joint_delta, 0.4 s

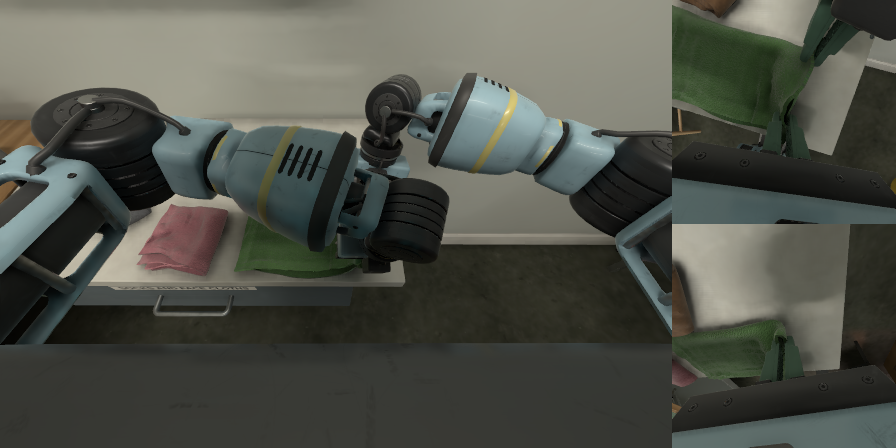R joints 108 22 -83 87 -85 89 -114, 496 -52 827, -24 17 -96, -5 -99 -16, 5. L joints 116 0 -98 107 70 -98 109, 402 -41 829, 30 17 -94, 6 -99 -16, 8. Torso joints 362. Base. Head 0 58. Camera 199 0 1249, 53 0 -85, 0 -100 0

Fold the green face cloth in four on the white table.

R540429483453504561525499 L508584533592486533491499 B500500500 E500500
